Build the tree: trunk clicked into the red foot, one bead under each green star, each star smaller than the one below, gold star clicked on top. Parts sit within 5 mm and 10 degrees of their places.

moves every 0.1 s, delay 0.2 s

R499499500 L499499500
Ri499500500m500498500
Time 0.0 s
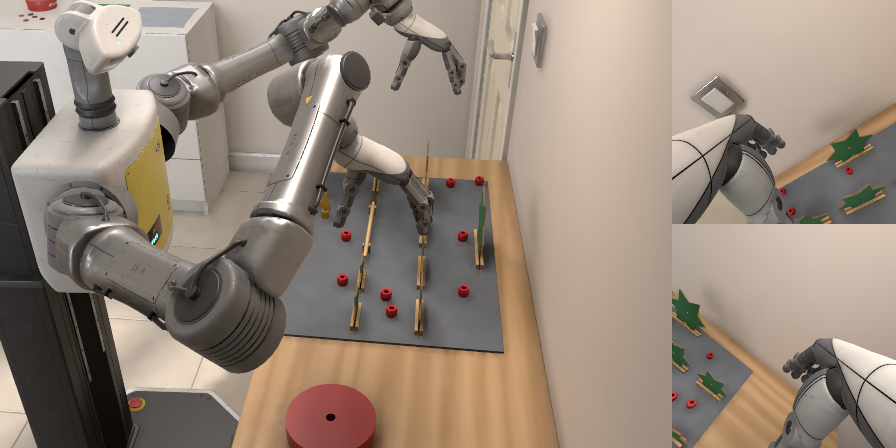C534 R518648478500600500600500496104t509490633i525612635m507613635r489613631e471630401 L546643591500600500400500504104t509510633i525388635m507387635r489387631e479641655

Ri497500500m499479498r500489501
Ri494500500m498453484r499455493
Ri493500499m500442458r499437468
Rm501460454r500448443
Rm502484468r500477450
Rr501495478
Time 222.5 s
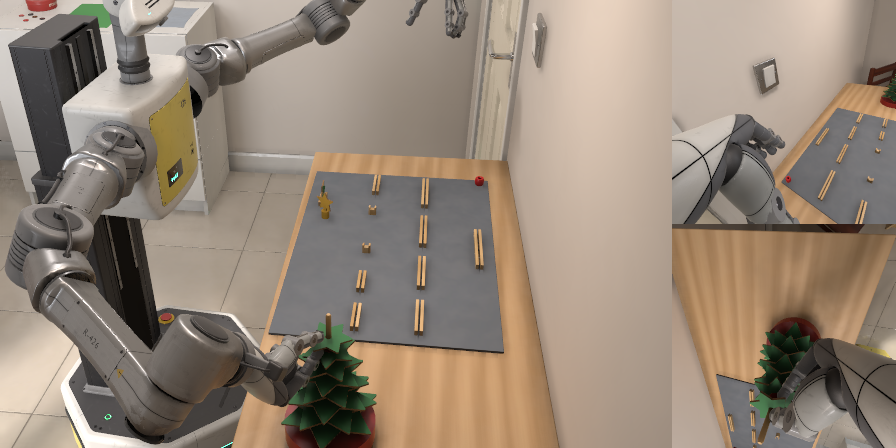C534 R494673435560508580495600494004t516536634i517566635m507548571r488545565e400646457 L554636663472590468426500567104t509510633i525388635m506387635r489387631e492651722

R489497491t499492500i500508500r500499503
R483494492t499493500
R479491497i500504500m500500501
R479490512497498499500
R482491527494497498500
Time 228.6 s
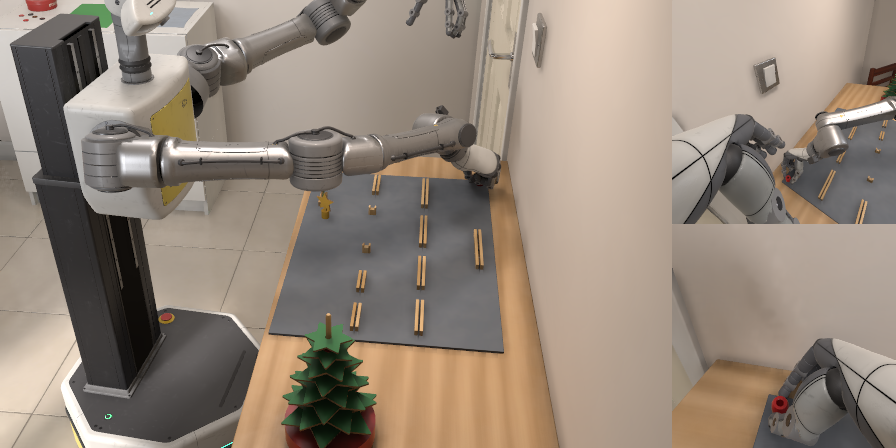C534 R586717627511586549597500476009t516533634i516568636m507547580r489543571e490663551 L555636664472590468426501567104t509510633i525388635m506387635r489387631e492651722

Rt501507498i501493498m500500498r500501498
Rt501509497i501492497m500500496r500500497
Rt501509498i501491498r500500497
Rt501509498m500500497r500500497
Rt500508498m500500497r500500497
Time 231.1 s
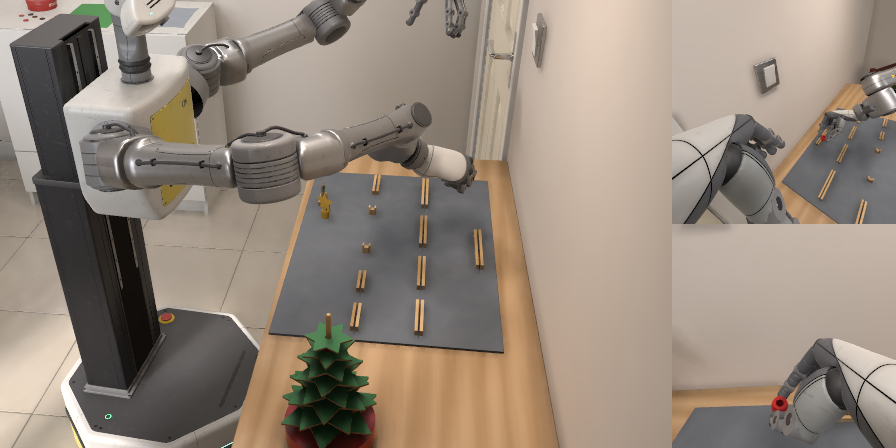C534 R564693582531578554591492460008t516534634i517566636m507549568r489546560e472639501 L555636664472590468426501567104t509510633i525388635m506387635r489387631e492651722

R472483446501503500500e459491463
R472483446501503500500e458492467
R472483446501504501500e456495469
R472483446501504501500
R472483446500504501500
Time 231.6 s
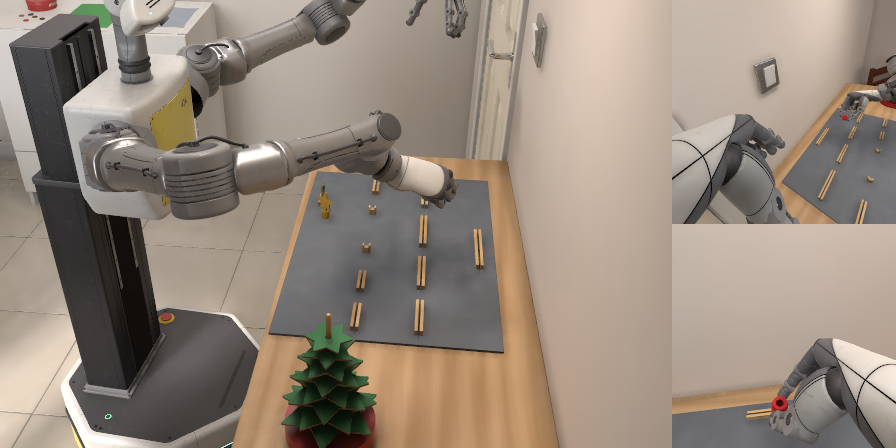C534 R551683553535576554588493453008t516534634i517566636m507549568r489546560e451632480 L555636664472590468426501567104t509510633i525388635m506387635r489387631e492651722

R472483446500504502500
R472483447500504502500
R473483447500504501500
R473484446500503502500
R473484446500504502500e458500491
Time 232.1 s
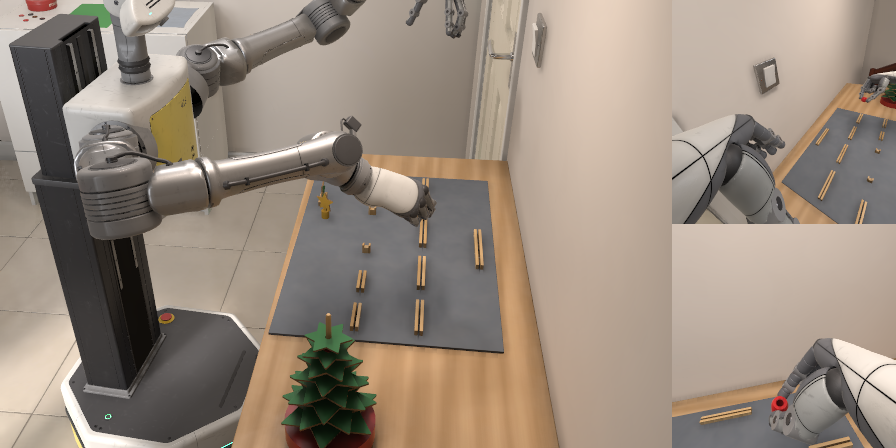C534 R537674524538577551584495445008t516534634i517566636m507549568r489546560e425631466 L555636664472590468426501567104t509510633i525388635m506387635r489387631e492651722

R473483446500504502500
R473483448499504502500
R473484448499504502500
R473484448499504503500
R473485447498505503500
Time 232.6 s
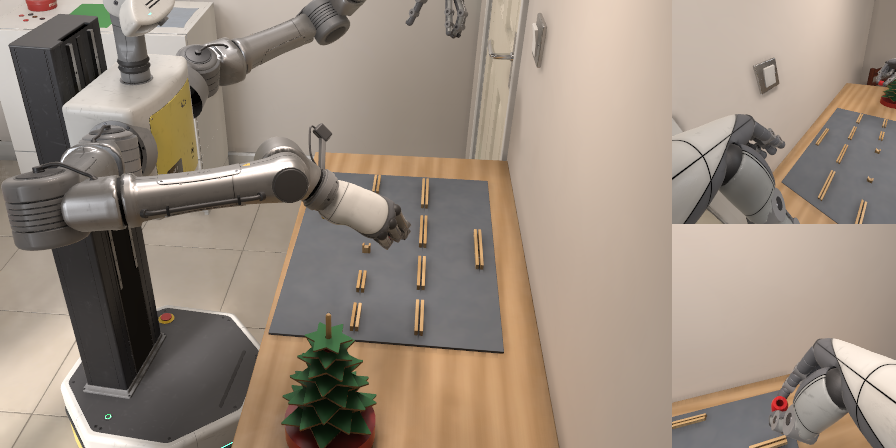C534 R523666494540578548579497439008t516534634i517566636m507549568r489546560e401632460 L554636664472590468426501567104t509510633i525388635m506387635r489387631e492651722

R473485448498505503500
R473485448498505503500
R473485448498505503500
R474486449497505504500
R475487451496506504500
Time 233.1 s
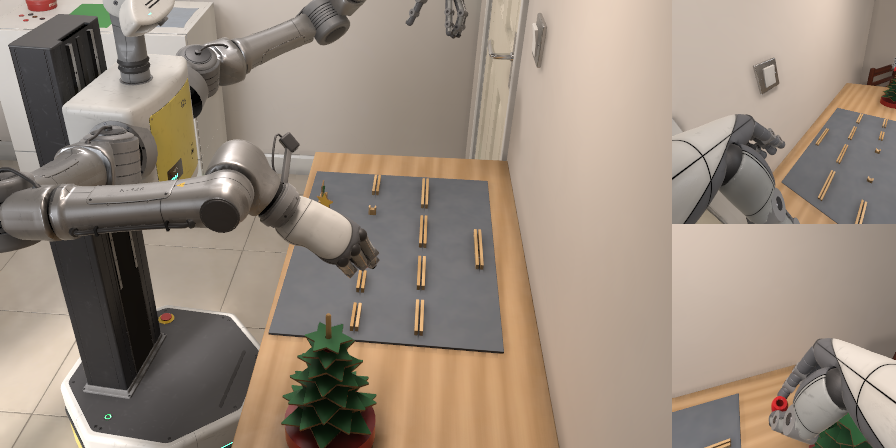C534 R509658465540582542574499432008t516534634i517566636m507549568r489546560e385633460 L554636664472590468426501567104t509510633i525388635m506387635r489387631e492651722

R479491458496505504500
R483495467497504503500
R489501479498503502500
R494507491
R498508498
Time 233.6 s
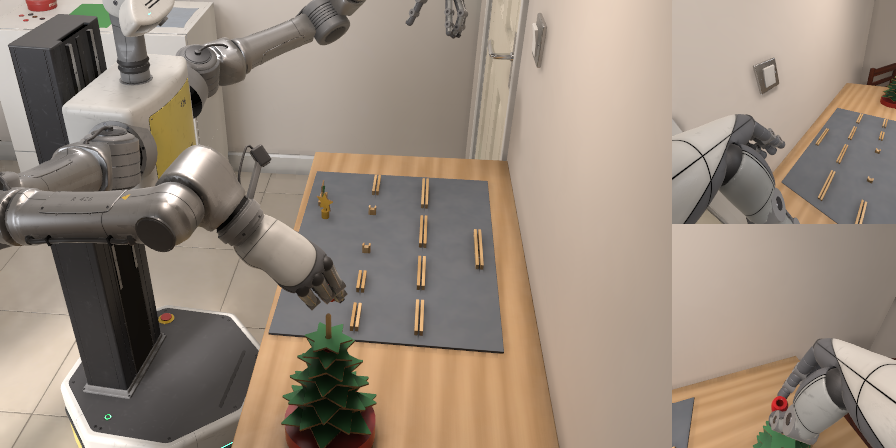C534 R499654441538586534568500426008t516534634i517566636m507549568r489546560e380633461 L554636663472590468426501567104t509510633i525388635m506387635r489387631e492651722

R499504501
R499500501
hold
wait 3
R500499503
hold
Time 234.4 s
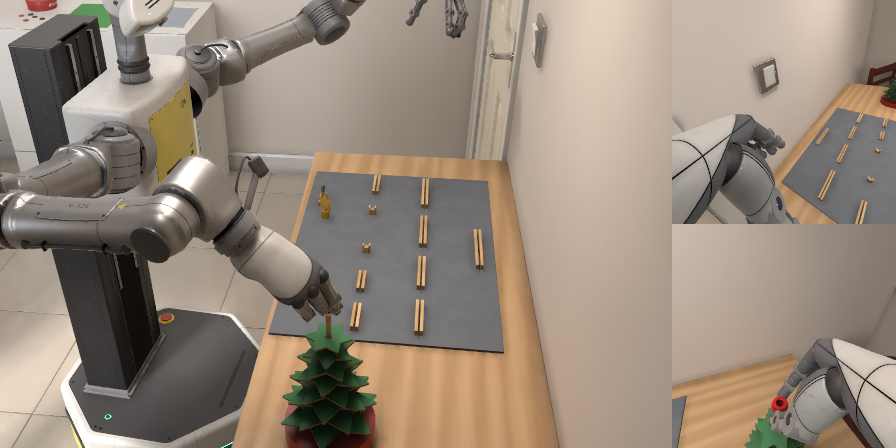C534 R498657440537587533567500426008t516534634i517566636m507549568r489546560e379634461 L554636663472590468426500567104t509510633i525388635m506387635r489387631e492651722

R500499502
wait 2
R499500501
R499502500
R499504500
R499506501
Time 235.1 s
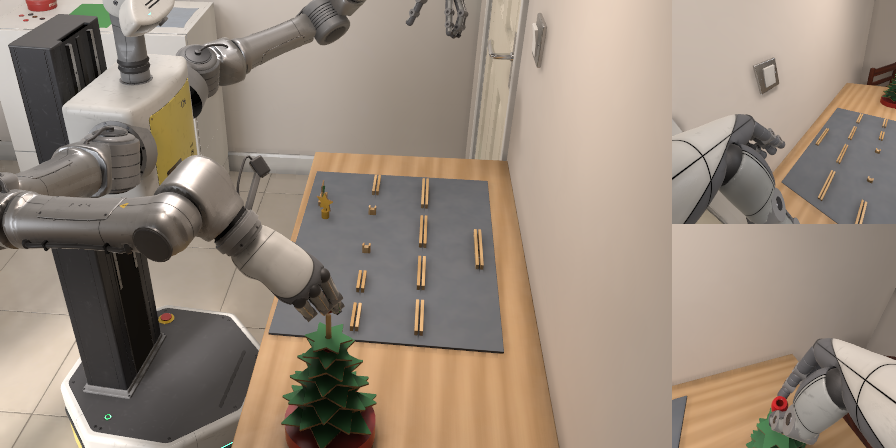C534 R498657440537587533567500426008t516534634i517566636m507549568r489546560e379634461 L554636663472590468426500567104t509510633i525388635m506387635r489387631e492651722

R499507501
R499508501
R499514501
R499519501
R499517501
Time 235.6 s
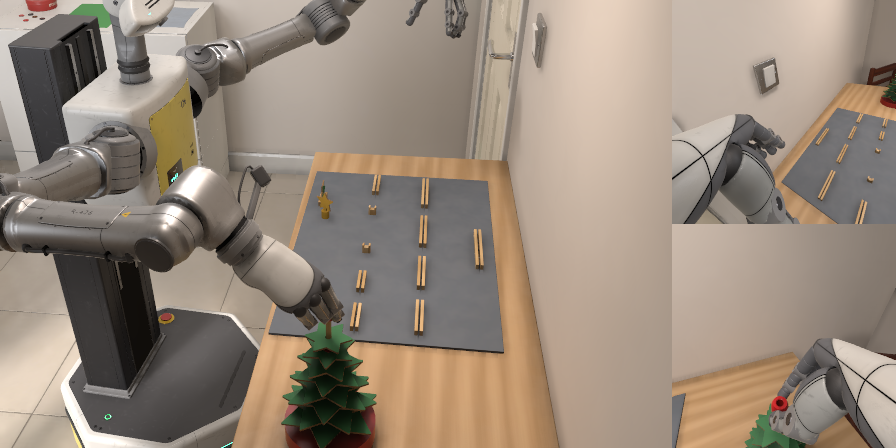C534 R498661440537587533567500426008t516534634i517566636m507549568r489546560e378634461 L554636664472590468426500567104t509510633i525388635m506387635r489387631e492651722

R499513501t500506499i501493498
R499507501t500502499i500498499
R499502501t500499500i500501500
hold
Ri500501500
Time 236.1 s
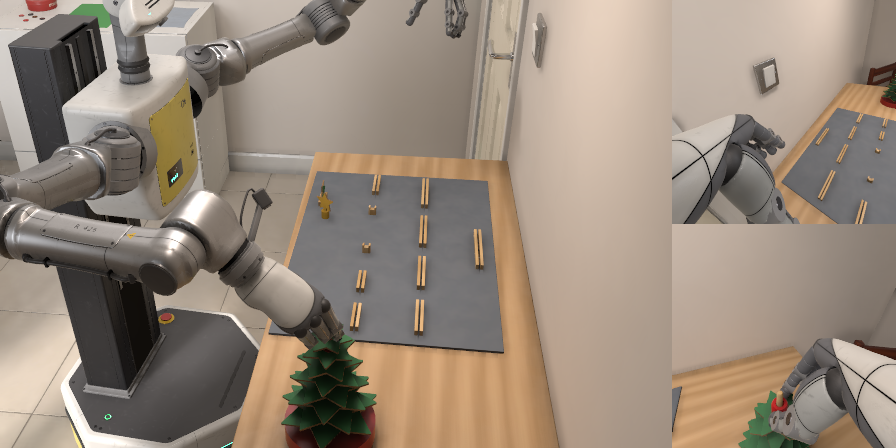C534 R498669440537587533567500426008t516533634i517566636m507549568r489546560e377635461 L554636663472590468426500567104t509510633i525388635m506387635r489387631e492651722

Rt500499500i500501500
Rt500497500i500503500
Rt499495500i499506500m500499503r500499503
Rt499497500i499504500m500498505r500499506
Rt500499500m499499508r500499506
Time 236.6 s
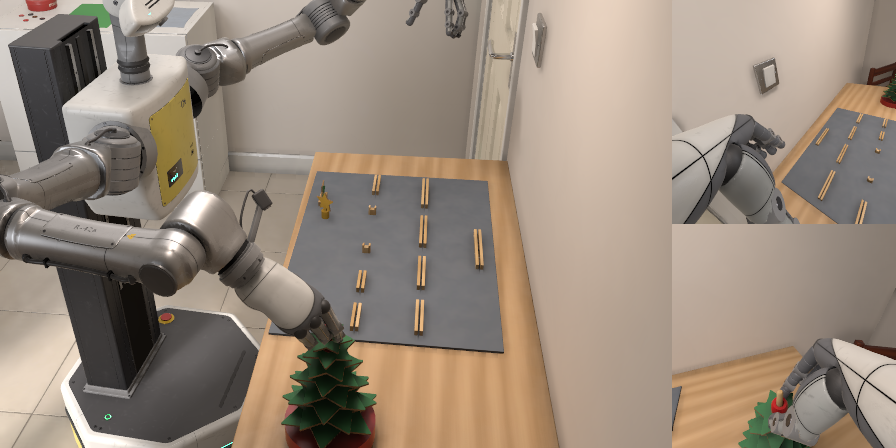C534 R498669440537587533567500426011t515532634i517568636m507549568r489546560e377635461 L554636663472590468426500567104t509510633i525388635m506387635r489387631e492651722

R499498500r500499506
R495494497m500501504r500499505
R490488495t501503500i501495499m500500505r500499504
R484482494t501505500i501493499
R480479496t501505500
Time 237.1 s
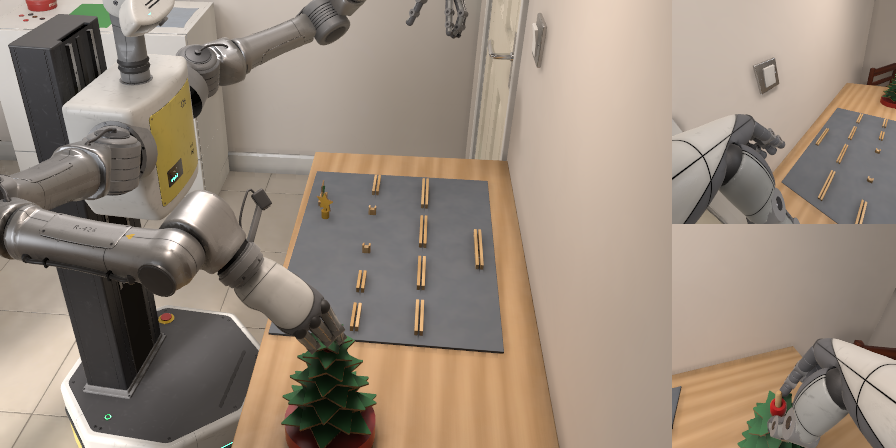C534 R498669439537587533567500426016t515528634i516573636m507547576r489544569e377635461 L555636663472590468426500567104t509510633i525388635m506387635r489387631e492651722

R480481508501499501500t500501500i500499500
R483486523502497503500t500505499i500495499m500500498r500500498
R488493537503493506500t500502500i500499500m500501500r499500500e497502500
R492498548504490509500t500503499i500497499m500500499r500500499e504503498
R495502556505488510500t500499501i500502501m500500501r500500501
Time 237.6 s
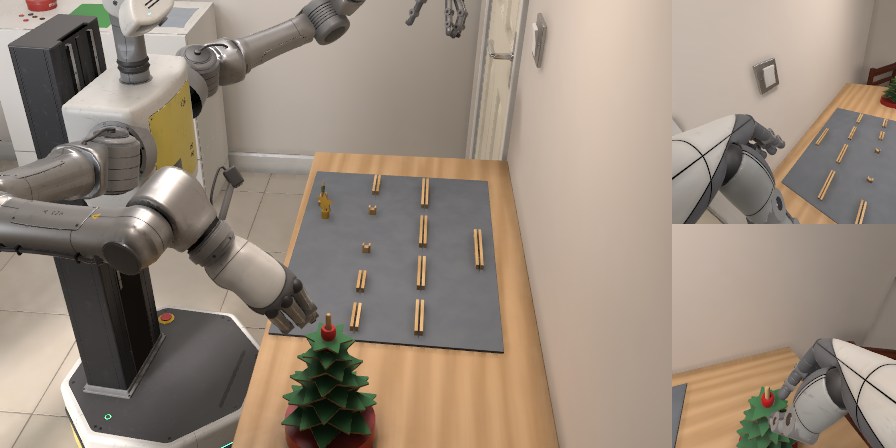C534 R488660442535587535568502427007t516533634i517567635m507547580r489543571e370634463 L554635663472590468426501567104t509510633i525388635m506387635r489387631e492651722

R497506560506488511500
R499507562506487510500
R500508563506487509500
R501510563505488508500
R502511563505488507500
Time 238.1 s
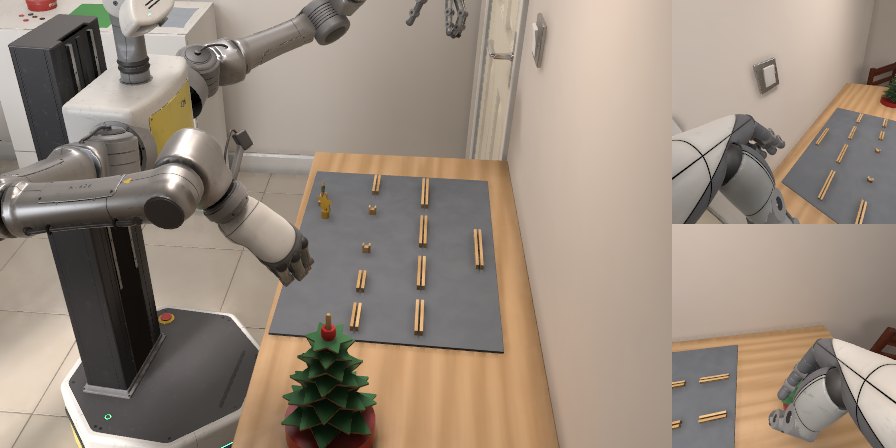C534 R485662471512587547580520443006t516534635i517567636m507547580r489543571e373634462 L555636664472590468426500567104t509510633i525388635m506387635r489387631e492651722

R503512562504489507500
R503512563504489505500
R503513563504490504500e532496498
R503513563503490503500e535495499
R504512562502491502500e539494501
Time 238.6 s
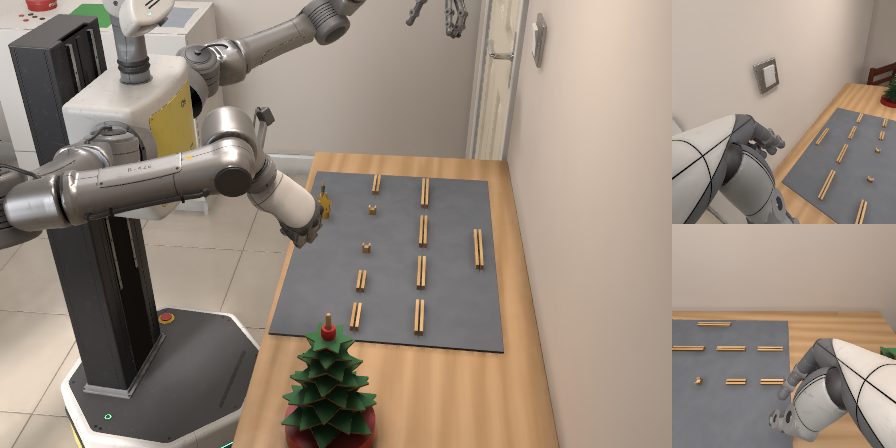C534 R485668505491584553586534462006t516534635i517567636m507547580r489543571e385633460 L555636664472590468426500567104t509510633i525388635m506387635r489387631e492651722

R504513563502492501500
R504514563501492500500
R504514562500492499500
R505515562499493498500e553493512
R505515562499494496500e555491518
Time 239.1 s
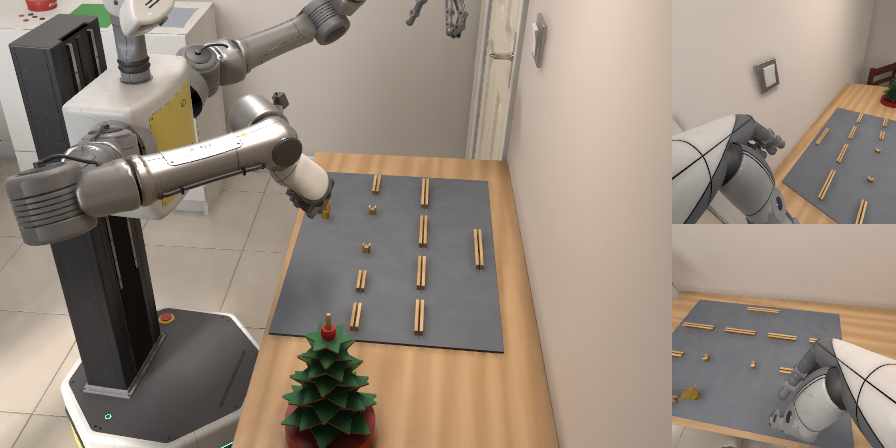C534 R486676538479582553590538477006t516534635i517567636m507547580r489543571e405630462 L555636664472590468426500567104t509510633i525388635m506387635r489387631e492651722

R505515562498494495500e558490524
R504515562496495494500e561488531
R504516562495495492500e562485541
R505517561493496491500
R505519560491497489500
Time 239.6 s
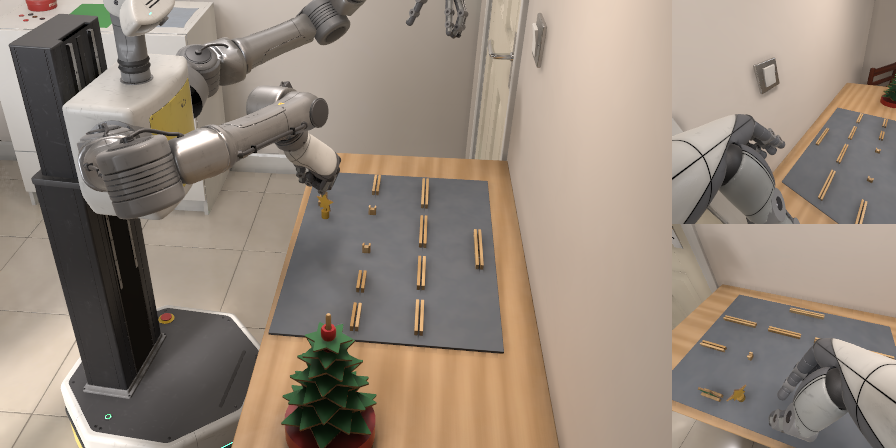C534 R488684571478586546594531487006t516534635i517567636m507547580r489543571e435625473 L555636664472590468426500567104t509510633i525388635m506387635r489387631e492651722

R504520557489498487500
R503520548488499486500
R502518536488500487500e535485569
R500516521491501490500
R499513509495501493500
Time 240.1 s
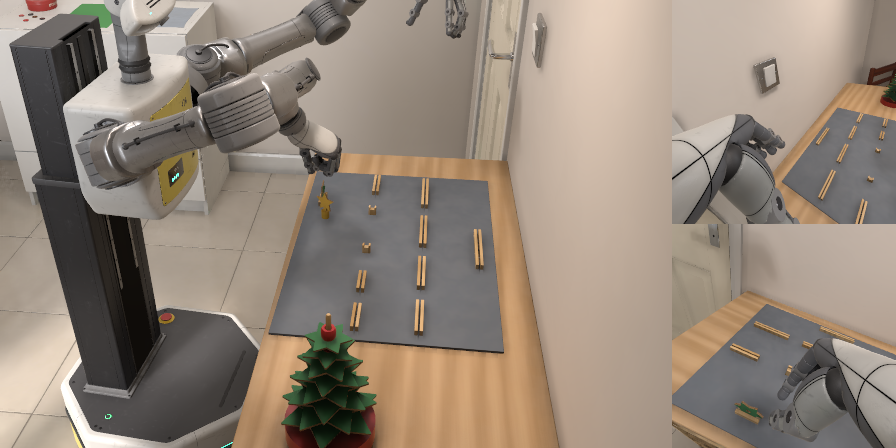C534 R491696600494595529599510489006t516534635i517567636m507547580r489543571e465616507 L555636664472590468426501567104t509510633i525388635m506387635r489387631e492651722

R499508502
R499502499499500499500
hold
R499499500
hold
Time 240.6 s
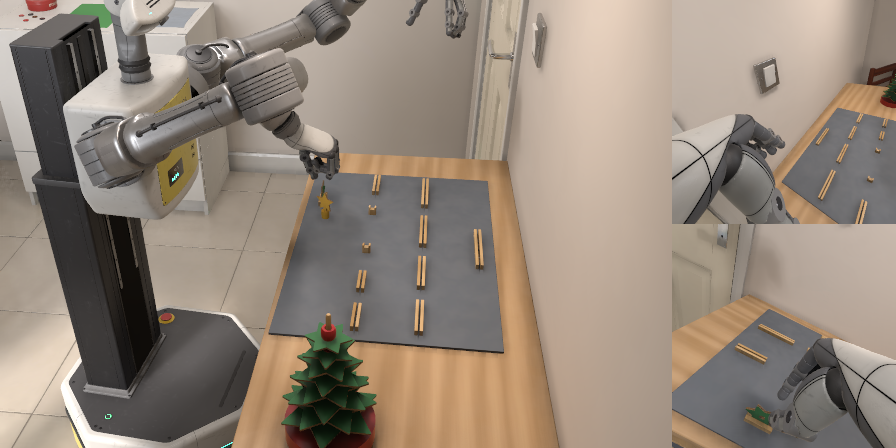C534 R492701606504598521599499488006t516534635i517567636m507547580r489543571e471614522 L555636664472590468426500567104t509510633i525388635m506387635r489387631e492651722

hold
R499500498
R498500498
R498500498
hold
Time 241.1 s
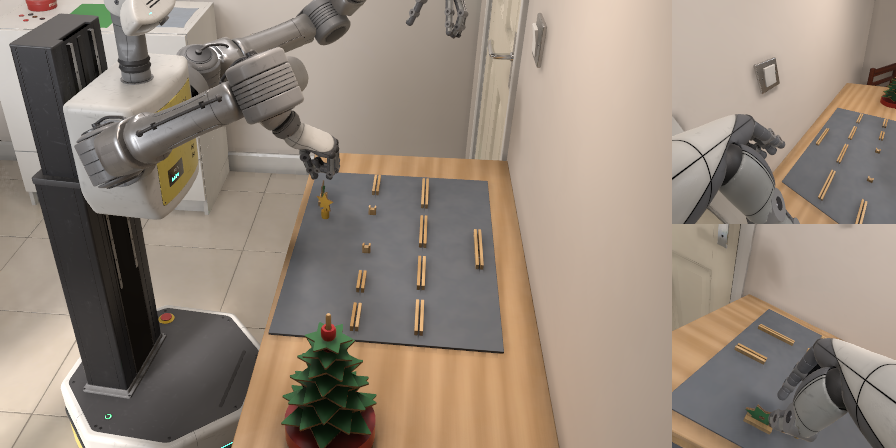C534 R492702606504598520599499488006t516534635i517567636m507547580r489543571e471614522 L555636664472590468426501567104t509510633i525388635m506387635r489387631e492651722

hold
hold
R499506500
R500512501
R500515501
R500515501500500499500t501504500i500497500
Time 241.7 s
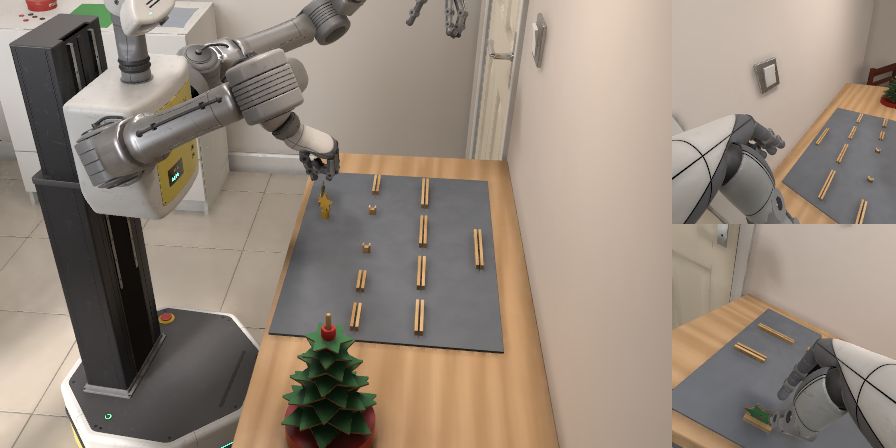C534 R492703606504598520599499488006t516534635i517567636m507547580r489543571e472614522 L555636664472590468426501567104t509510633i525388635m506387635r489387631e492651722

R498511501t501507500i500494500
R498506500i500494500
Rt501506500i501494500
R499501499t501506500i501494500
Rt501504499i501496499
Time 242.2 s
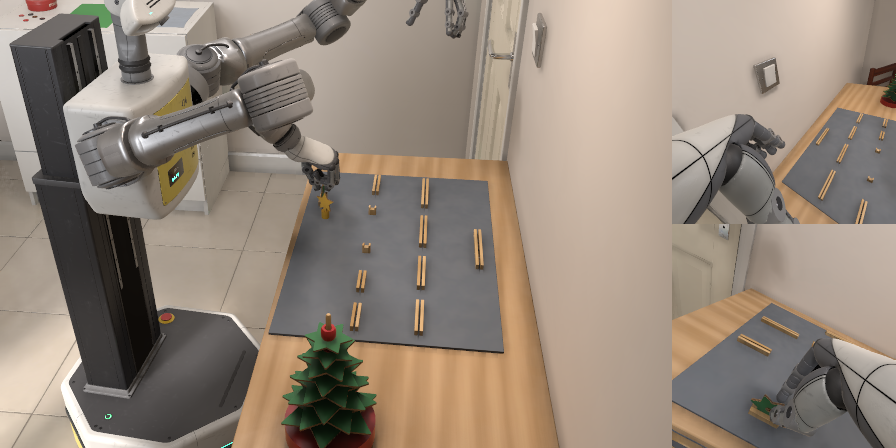C534 R492709606504598520599498488000t517539635i517563636m507547580r489543571e475619525 L555636664472590468426501567104t509510633i525388635m506387635r489387631e492651722

Rt501514495i502486494m500500498r500500498
Rt502523489i504476488m500500496r500500497
Rt503529486i505473485r500500497
Rt503527487m500500497r500500497
Rt503527488i505472486m500500497r500500497
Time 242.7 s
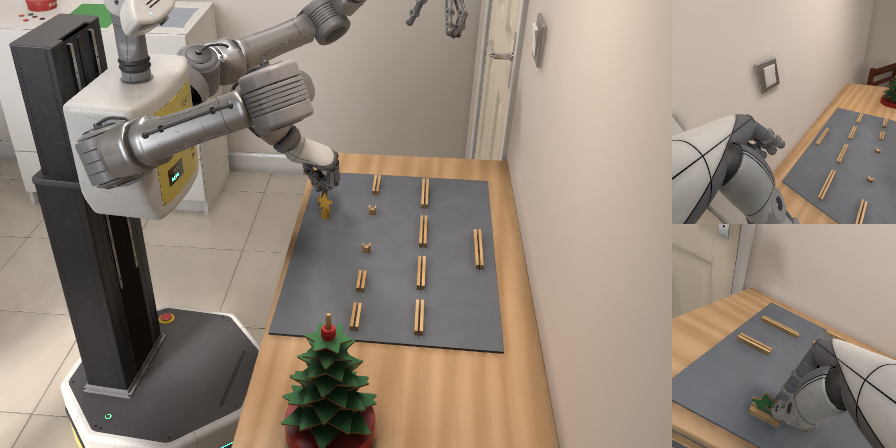C534 R492710606504598520599498488000t517544634i518558636m507547578r489544569e475619525 L555636664472590468426501567104t509510633i525388635m506387635r489387631e492651722

R499497500t503527488m500500497r500500497
R499491500t503527488m500500497r500501497
R499484499501500501500t503527488m500500497r500501497
R499476495503503503500t503527488m500500497r500501497
R499470490505506506500t503527488m500500497r500501497
